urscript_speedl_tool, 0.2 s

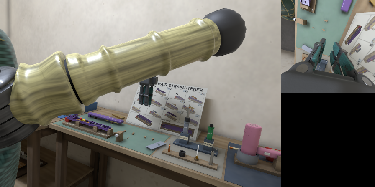R 43 190 958, -1 100 -1, 45 1 89, 24. Base. Camera 368, 2 16 99, 99 -10 0

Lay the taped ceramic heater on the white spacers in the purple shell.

speedl(in_tool([-0.234, 0.135, 0.001, 0.01, 0.00, -0.02]), a=5)
rq_move(200)
set_base([0.000, 0.000, 0.00])
